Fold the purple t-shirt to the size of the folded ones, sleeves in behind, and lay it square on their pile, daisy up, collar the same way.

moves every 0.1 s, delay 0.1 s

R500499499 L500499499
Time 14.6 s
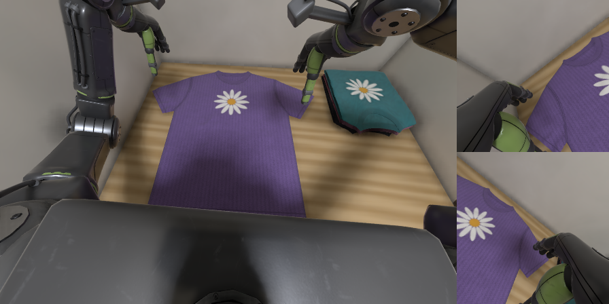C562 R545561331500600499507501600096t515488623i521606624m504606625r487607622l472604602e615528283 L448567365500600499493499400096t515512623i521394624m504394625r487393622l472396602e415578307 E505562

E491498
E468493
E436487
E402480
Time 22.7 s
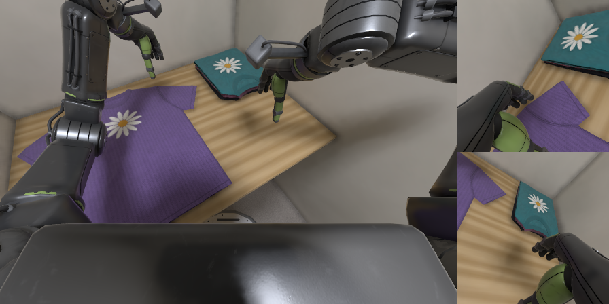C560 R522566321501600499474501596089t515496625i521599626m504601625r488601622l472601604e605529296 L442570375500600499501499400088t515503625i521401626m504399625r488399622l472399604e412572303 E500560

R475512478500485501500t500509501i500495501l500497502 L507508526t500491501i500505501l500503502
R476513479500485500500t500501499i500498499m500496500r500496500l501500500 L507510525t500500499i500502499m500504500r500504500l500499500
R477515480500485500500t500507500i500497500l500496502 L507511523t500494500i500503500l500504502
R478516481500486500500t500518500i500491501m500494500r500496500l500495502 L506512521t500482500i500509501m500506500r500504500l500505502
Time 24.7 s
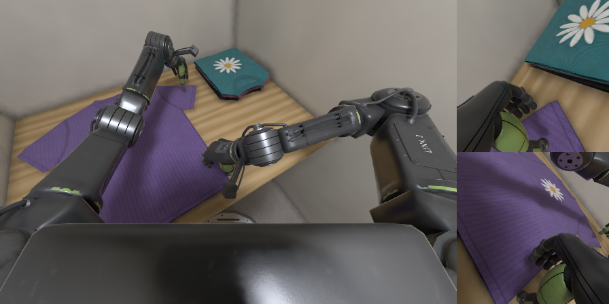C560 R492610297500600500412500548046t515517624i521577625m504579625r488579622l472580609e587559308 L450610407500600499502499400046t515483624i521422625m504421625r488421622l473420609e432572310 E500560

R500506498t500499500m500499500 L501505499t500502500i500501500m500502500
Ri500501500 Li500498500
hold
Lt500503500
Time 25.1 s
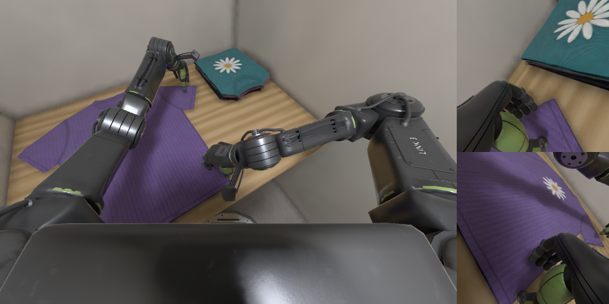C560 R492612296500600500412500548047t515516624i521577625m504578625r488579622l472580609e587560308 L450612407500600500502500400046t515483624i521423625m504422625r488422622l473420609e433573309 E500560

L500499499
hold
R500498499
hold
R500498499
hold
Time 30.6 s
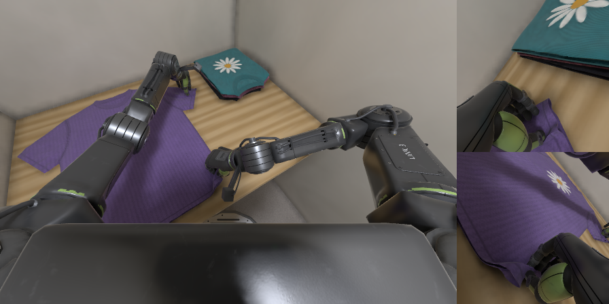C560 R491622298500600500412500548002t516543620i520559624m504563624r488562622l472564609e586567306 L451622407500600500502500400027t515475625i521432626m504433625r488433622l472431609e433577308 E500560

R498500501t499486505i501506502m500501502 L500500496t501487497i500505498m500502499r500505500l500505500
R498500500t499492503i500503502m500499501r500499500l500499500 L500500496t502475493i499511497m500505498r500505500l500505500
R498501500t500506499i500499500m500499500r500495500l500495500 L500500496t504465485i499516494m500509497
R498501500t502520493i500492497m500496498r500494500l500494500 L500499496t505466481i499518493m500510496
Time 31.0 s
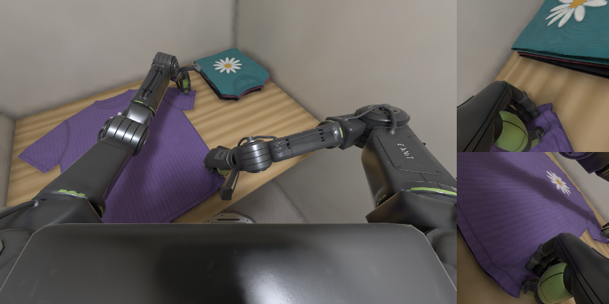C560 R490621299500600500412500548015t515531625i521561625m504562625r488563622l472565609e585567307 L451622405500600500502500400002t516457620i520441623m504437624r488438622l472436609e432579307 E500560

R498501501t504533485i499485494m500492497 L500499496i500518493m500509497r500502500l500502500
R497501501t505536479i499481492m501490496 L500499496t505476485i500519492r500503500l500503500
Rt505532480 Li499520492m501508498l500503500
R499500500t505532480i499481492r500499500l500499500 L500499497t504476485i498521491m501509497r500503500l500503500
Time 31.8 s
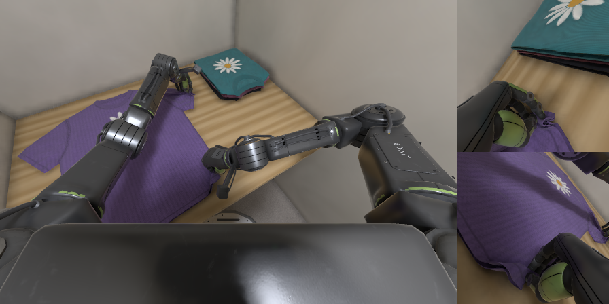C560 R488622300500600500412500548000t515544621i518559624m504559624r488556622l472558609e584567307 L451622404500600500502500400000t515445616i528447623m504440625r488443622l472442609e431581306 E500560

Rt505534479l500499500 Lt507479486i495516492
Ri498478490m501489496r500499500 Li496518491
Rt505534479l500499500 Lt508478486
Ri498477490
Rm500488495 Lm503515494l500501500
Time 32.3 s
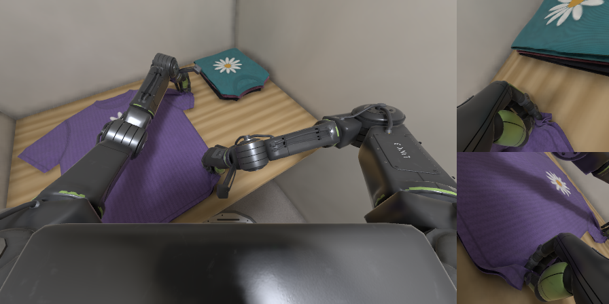C560 R488621300500600500412500548000t517544622i522558625m505558625r488554622l472556609e584567307 L451622404500600500502500400000t512444616i522444624m502439626r488446622l472444609e431580306 E500560

Rt504535478r500499500l500499500 Li498520491r500501500
Li498521490
R501499499i498477489 L500499499r500502500
R501494499e500491501 L501494499t509478486m501517493l500501500e498492500
R500487499t505536478i498476489e500483501 L501486499e498484500
R500479499e500479500 L500478499t509478485e500479500
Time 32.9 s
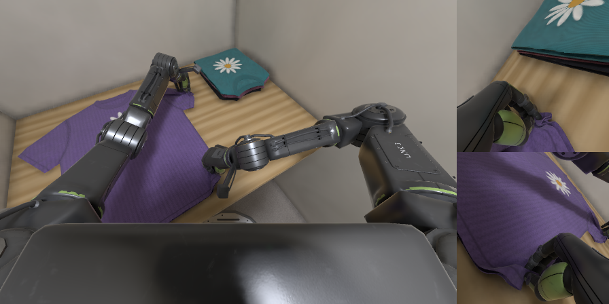C560 R488621300500600500412500548000t517544622i522558625m504558625r488553622l472555609e584565307 L451622403500600499502499400000t511444617i521444625m503438627r488447622l472445609e430579306 E500560

R500474499r500499500l501499500e500476500 L500473499t509477485m502517492e501477501
R500473498m501488494e500476501 L501472498i498522489e500477501
R500476499i498474488e500478500 L501475499e501478501
R500479499e501480500 L500478499e501479501
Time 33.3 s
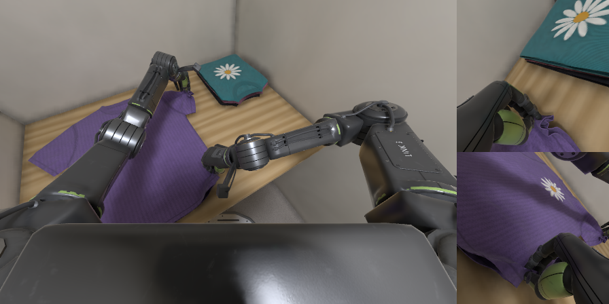C560 R488620299500600500412500548000t517545622i521559625m505558625r488553622l473555609e584564308 L451620403501600500502500400000t512444617i523444625m504438627r488447622l472446609e430579306 E500560

R501481499e501481500 L501480499r500502499e502479501
R501479499e501479500 L500479499e501479501
R500481499e501481500 L501480499e502480501
R500481499e500481500 L500479499e501480501
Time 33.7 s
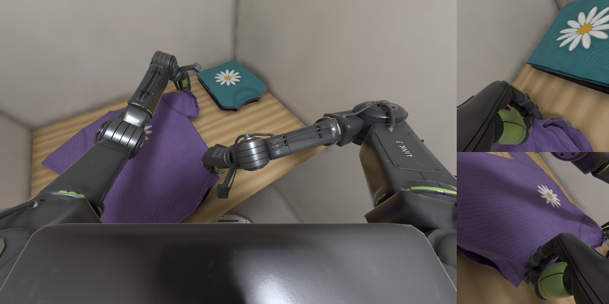C560 R488620300500600500412500548000t517545622i521559626m505558625r488552622l473554609e584564308 L451620403501600500502500400000t512444617i523445625m504438627r487447622l472446609e430579306 E500560

R500482499e501482499 L500481498e502481500
R500479499e501480499 L500479499e502479500
R501480499e501480499 L501480499e502478501
R501485499e501483499 L501484499e502480500
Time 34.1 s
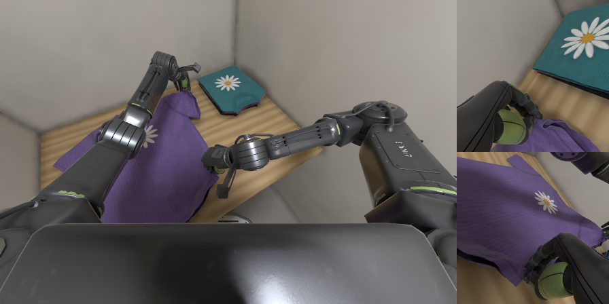C560 R488620299500600500412500548000t517545622i521559626m505558625r488552622l473554609e584565307 L451620403501600500502500400000t512444617i523445625m504438627r487447622l472446609e430579306 E500560

R500493499e501491499 L500492498e502488500
hold
hold
hold
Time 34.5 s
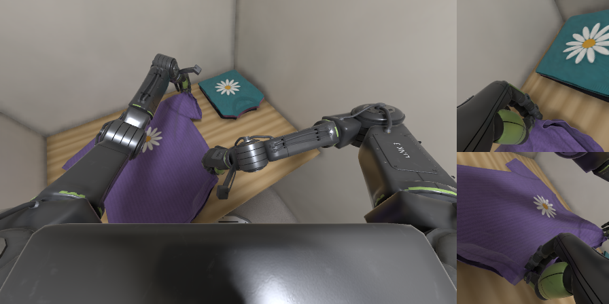C560 R488622299500600500412500548000t517545622i521559626m505558625r488552622l473554609e584567307 L451623403501600500502499400000t512444617i523445625m504438627r487448622l472446609e430581305 E500560

hold
hold
hold
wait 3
R500498498500499500500 L500493498501500501500
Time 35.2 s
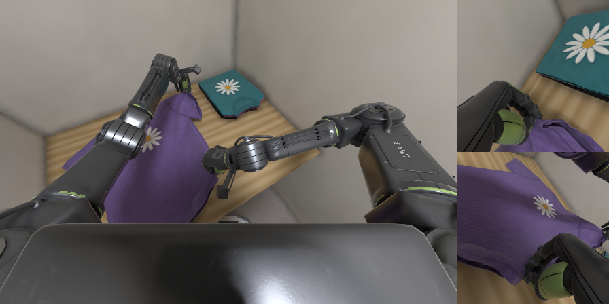C560 R488622299500600500412500548000t517545622i521559626m505558625r488552622l473554609e584567307 L451622403501600500502500400000t512444617i523445625m504438627r487448622l472446609e430580305 E500560

L499487497
R499496498 L497481496
R498494497501500499500 L494476495
R498491497 L491471494501499499500
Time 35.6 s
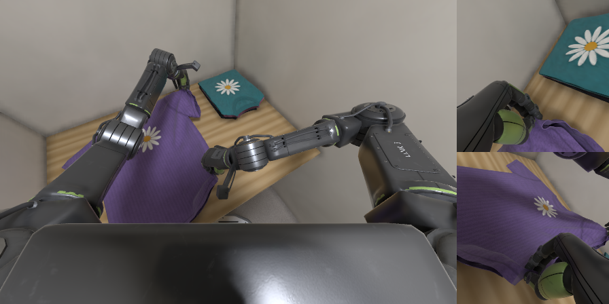C560 R488621299500600500412500547000t517545622i521559626m505558625r488552622l473554609e583566308 L449615402500600501502501400000t512444617i523445625m504438627r487448622l472446609e428580305 E500560

R499489498501499499500 L489468492
R500487499501499498500 L488467491501499498500
R501486500502499498500 L488468492501498498500
R502485500502499498500 L486469491502498498500
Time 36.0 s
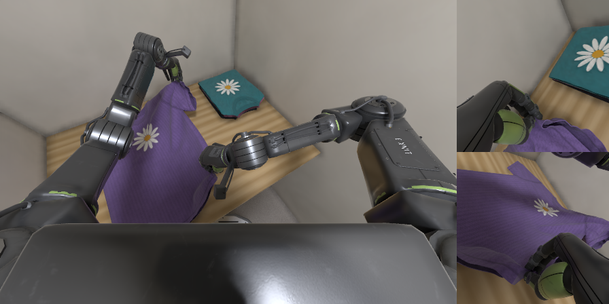C560 R488616299503600502411501546000t517545622i521559626m505558625r488552622l473554609e582562309 L444602399502600502505502400000t512444617i523445625m504438627r487448622l472446609e422578304 E500560

R504485501502499497500 L486469490502498497500
R505484502502498496500 L484470489502498496500
R505483503503498496500 L484471489503498496500
R506482504504498496500 L483472488503497496500
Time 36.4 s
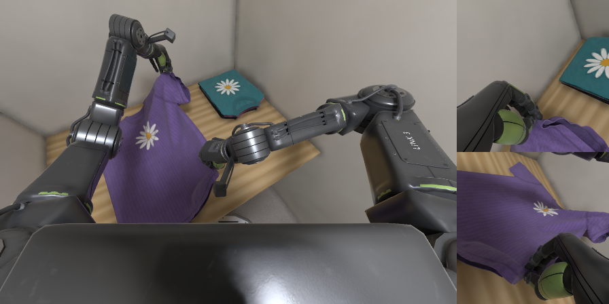C560 R489609301508600506410504544000t517545622i521559626m505558625r488552622l473554609e581556311 L437589395508600507508506401000t512444617i523445625m504438627r487448622l472446609e416577302 E500560

R507482504504498496500 L482472488503497496500
R508481505504498496500e501478501 L483472487504497496500
R508480507504498495500 L483472486505497496500
R509479508504498495500 L482473486505496495500e483496492
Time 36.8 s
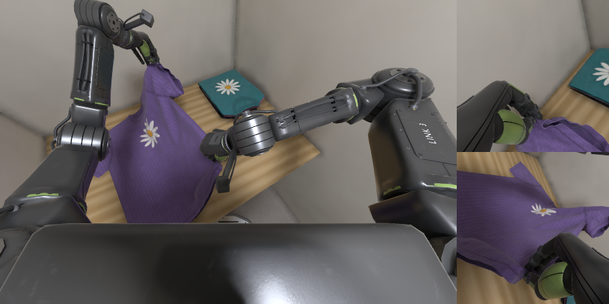C560 R493601304514598513410508542000t517545622i521559626m505558625r488552622l473554609e581547311 L429578391513598513514511402000t512444617i523445625m504438627r487448622l472446609e409576299 E500560

R509479508505498495500 L482473485505496495500e484496492
R510478509506497495500 L482474484505496495500
R510477510506497495500 L483474484505496495500
R510476511507497495500 L484473484506495494500
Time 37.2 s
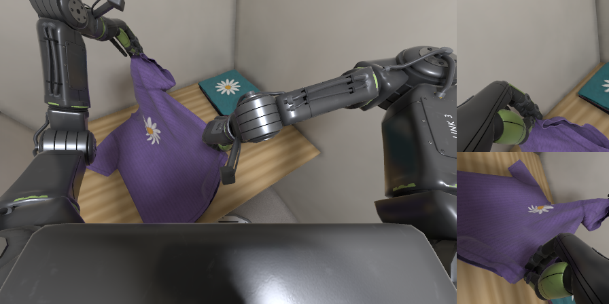C560 R497592309521595521409511539000t517545622i521559626m505558625r488552622l473554609e583538311 L421567385520596522521518404000t512444617i523445625m504438627r487448622l472446609e402575295 E500560

R509474511508496495500 L485472484508495494500
R508472510509496494500 L486472484508494494500
R508470510510496494500 L487471485509494494500
R508470511510496495500 L489470485510494495500i496521490
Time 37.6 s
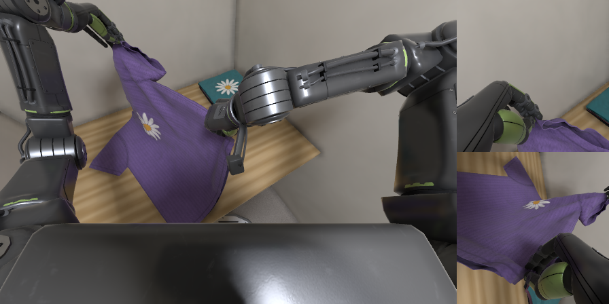C560 R500580315527590536407514535000t517545622i521559626m505558625r488552622l473554609e584529309 L415555379526590536532527409000t512444617i523445625m504438627r487448622l472446609e398576292 E500560

R508471512510495496500 L490470485510493495500m500518491
R509471513511495496500 L492471486510493495500t508477484
R510471514511495496500e509483490 L493471486510493495500l500501500
R509472514511495497500 L494471485510493496500
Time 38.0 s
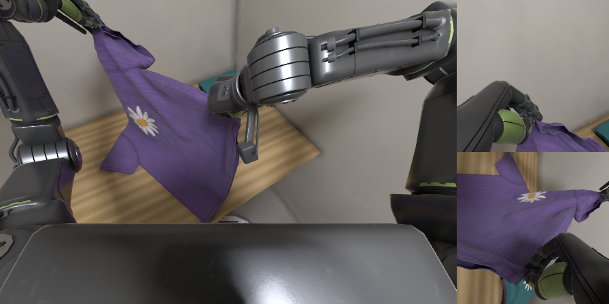C560 R504568322528581551406514530000t517545622i521559626m505557624r488552622l473554609e588521305 L410542374528581552543538418000t511444617i523446625m502438627r487448622l472446609e396576289 E500560

R509472514511495498500 L495472485510493497500
R509472514511495498500 L496472486510494497500
R510473515511495498500 L497472487510494498500
R510473515511495499500m500489495 L498472487509493498500
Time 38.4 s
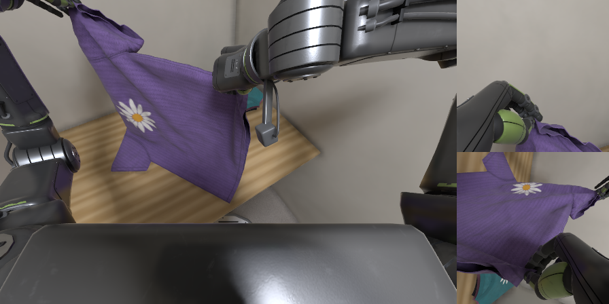C560 R507556329526571566404513525000t517545622i521559626m505557624r488552622l473554609e593518301 L408530369526570566553547429000t511444617i523446624m502438627r487448622l472447609e395576289 E500560

R510472516510495500500 L499472487509493498500
R511473516510495500500 L501472488509494499500
R510474516510495501500r500499500l500499500 L502473489509494499500
R510473516509495501500t504535477m500490495e514500489 L503473489509494500500
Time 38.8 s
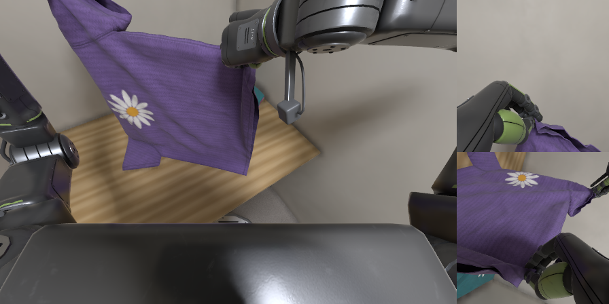C560 R510544337520560578402509519000t517546622i521560626m504555624r488552622l473554609e599518297 L407518365520560577561554442000t511444617i523446624m502438627r487448622l472447609e395573291 E500560

R510472516508495501500e514499489 L504473489508494500500
R510472515508495502500 L504472490507494500500
R510472515508495502500 L505472491507494500500
R510473515507495502500 L506472492507494501500
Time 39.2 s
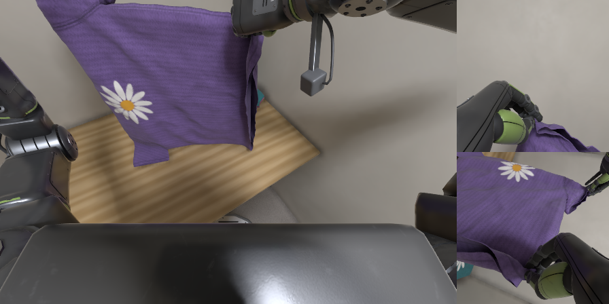C560 R514532345513551585401505512000t517546622i521560626m503554624r488551622l473553609e605518292 L408506361513551585565560454000t511444617i523446624m502438627r487448622l472447609e397568295 E500560

R510472515506496502500 L507471493506494501500
R510472514505496502500 L507471494505495501500
R510470513505496502500 L507471494504496501500
R510470513504496502500 L508470495503496501500
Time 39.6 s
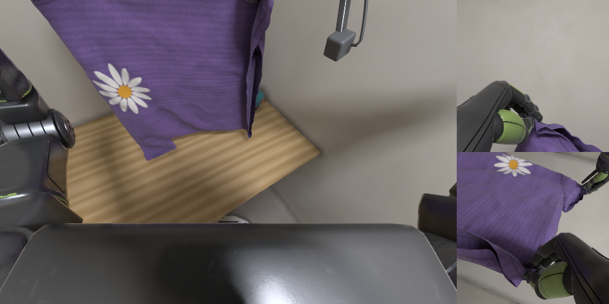C560 R517519352506544590400501506000t517546622i521560626m503554624r488551622l473553609e608519290 L410494359505544590568565464000t511444617i523446624m502438627r487448622l472447609e399560299 E500560

R510470512502497502500 L509469496502496501500
R510469511501497502500e499494498 L509469498501497501500
R510469509501498502500e497491498 L509469499501497501500
R509471507 L508471500
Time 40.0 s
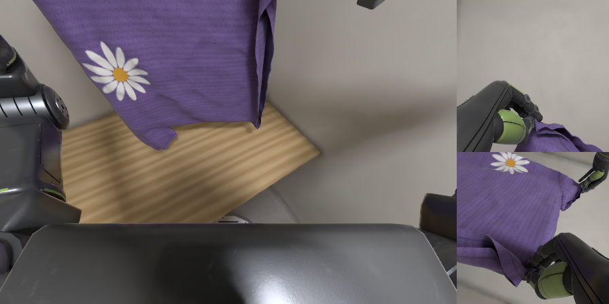C560 R521506358500542591400498501000t517546622i521560626m503554624r488551622l473553609e607516289 L414480359500543590568566469000t511444617i523446624m502438627r487448622l472447609e404547304 E500560

R507475505500499501500 L507475500501499500500
R505481503 L505481500
R504487501 L503486500
R502493499 L502493499e501494500
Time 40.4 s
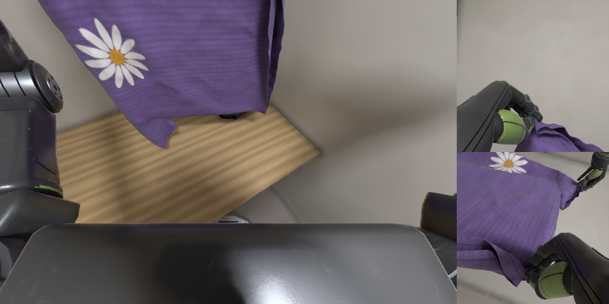C560 R523498360499543591400497501000t517546622i521560626m503554624r488551622l473553609e605514289 L416472360499542591569566470000t511444617i523446624m502438627r487448622l472447609e407540306 E500560

L501497498e499496499
hold
R500498499
hold
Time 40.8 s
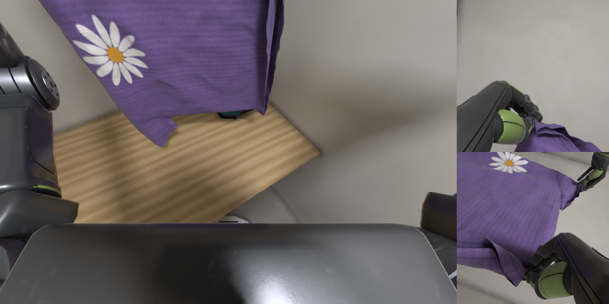C560 R523497360499542591400497501000t517546622i521560626m503554624r488551622l473553609e605514289 L416472360499542591569566470000t511444617i523446624m502438627r487448622l472447609e407539306 E500560

hold
hold
hold
R501499497
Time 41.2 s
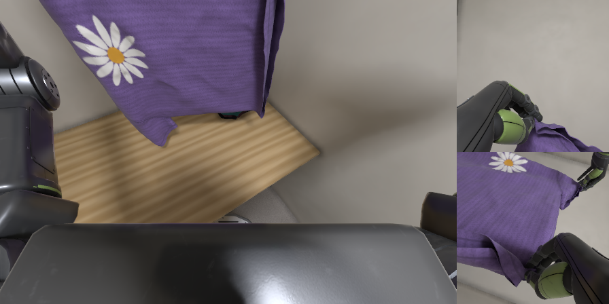C560 R523497360499542591400497501000t517546622i521560626m503554624r488551622l473553609e605513289 L416472360499542591569566470000t511444617i523446624m502438627r487448622l472447609e407539306 E500560

hold
hold
hold
hold
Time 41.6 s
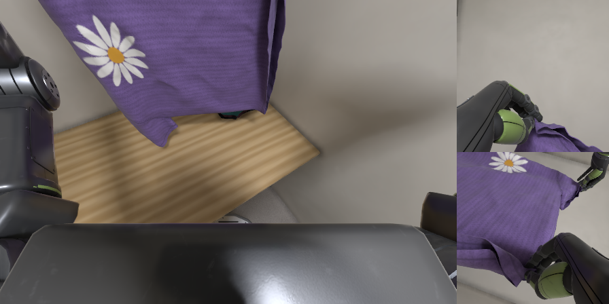C560 R523497360499542591400497501000t517546622i521560626m503554624r488551622l473553609e606514289 L416472360499542591569566470000t511444617i523446624m502438627r487448622l472447609e407539306 E500560

hold
hold
hold
hold
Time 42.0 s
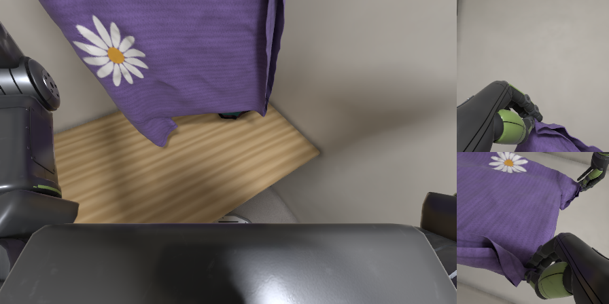C560 R523497360499542591400497501000t517546622i521560626m503554624r488551622l473553609e606514289 L416472360499542591569566470000t511444617i523446624m502438627r487448622l472447609e407539306 E500560

hold
hold
hold
hold
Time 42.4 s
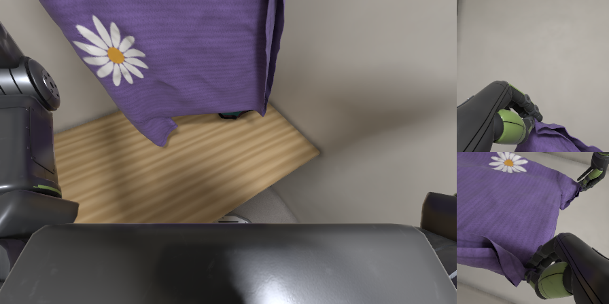C560 R523497360499542591400497501000t517546622i521560626m503554624r488551622l473553609e606514289 L416472360499542591569566470000t511444617i523446624m502438627r487448622l472447609e407539306 E500560

hold
hold
hold
hold
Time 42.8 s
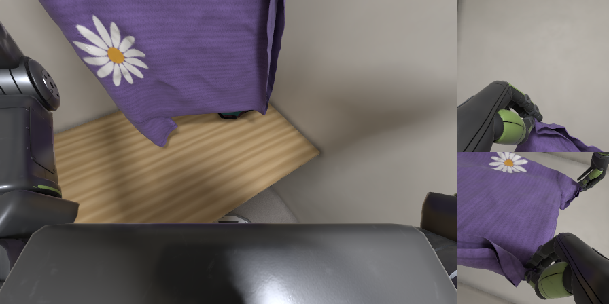C560 R523497360499542591400497501000t517546622i521560626m503554624r488551622l473553609e606514289 L416472360499542591569566470000t511444617i523446624m502438627r487448622l472447609e407539306 E500560

hold
hold
hold
hold
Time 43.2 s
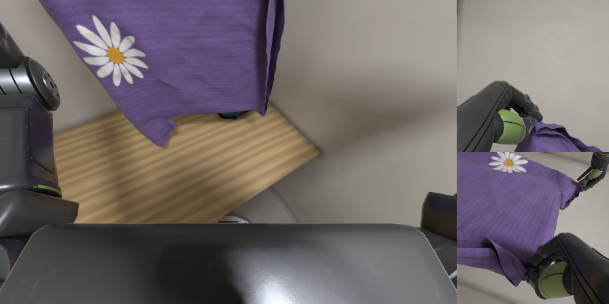C560 R523497360499542591400497501000t517546622i521560626m503554624r488551622l473553609e606514289 L416472360499542591569566470000t511444617i523446624m502438627r487448622l472447609e407539306 E500560

hold
B500500503
B502499513
B504499527
B505498542
